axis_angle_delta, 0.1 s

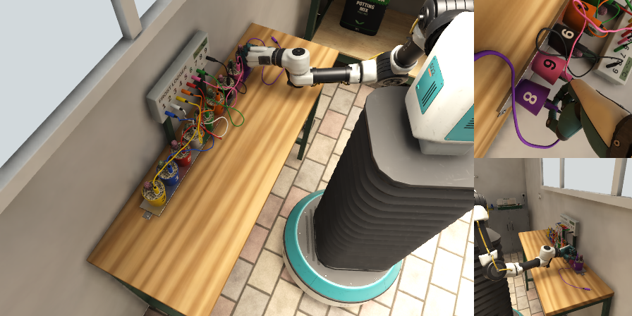R 493 -455 95, 46 -86 -23, 87 49 -4, 1, tips 17 36 106, 18 57 109, 7 45 62, -10 43 55, -22 42 50. Base. Camera 469 579 1064, 3 -51 -86, -100 -5 -1

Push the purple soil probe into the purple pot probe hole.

position: 0.1 -0.1 -1.1; rotation: 0.50 0.86 -0.10 0.2; gripper: 0.0; thumb: 0.4 2.8 -2.1; index: 0.7 -2.7 -2.3; middle: 0.0 0.0 -0.1; ring: 0.0 0.0 0.0; little: 0.1 -0.1 0.1
base: 0.0 0.0 0.0
